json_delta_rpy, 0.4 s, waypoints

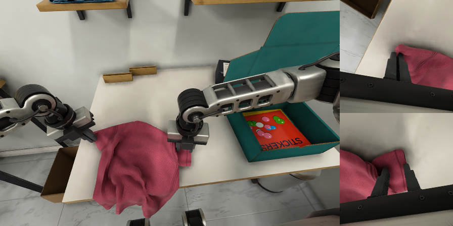R 329 -90 800, 0 1 -100, -23 -97 -1, 30. L 408 221 806, 7 -19 -98, 32 -93 20, 3. Base. Head -8 50. Camera 116 -11 1248, 64 -9 -77, -14 -99 0

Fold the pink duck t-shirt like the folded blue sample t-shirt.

{"right": {"position": {"x": 0.0, "y": 0.0, "z": -2.3}}, "left": {"position": {"x": 0.0, "y": 0.1, "z": 0.0}, "rotation": {"roll": 0.0, "pitch": 0.0, "yaw": 0.1}, "grip": 0.00}, "base": {"forward": -0.2, "left": 0.0, "turn_left": 0.0}}
